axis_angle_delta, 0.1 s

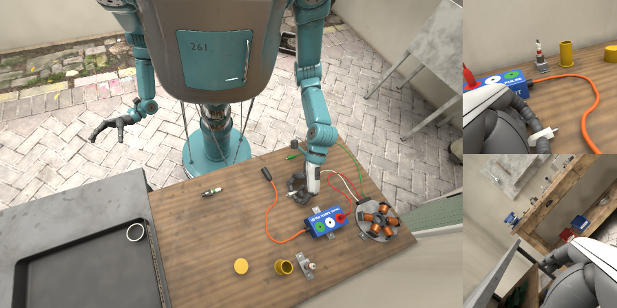R 190 -433 744, 99 -17 1, -17 -98 -7, 96, tips 15 -12 123, 21 106 124, 4 106 125. L 467 234 778, 17 -51 -85, -95 -30 -1, 1, tips 18 -35 106, 19 -56 108, 7 -44 65. Base. Camera 661 -16 1460, -47 8 -88, 8 100 5

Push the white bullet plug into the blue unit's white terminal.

right position: 0.0 0.0 0.0
left position: 0.0 0.0 0.6; rotation: -0.61 0.79 -0.06 0.1; gripper: 0.0; thumb: 0.3 -2.2 -1.5; index: 0.5 2.2 -1.6; middle: 0.0 0.0 -0.2
base: 0.0 0.0 0.0
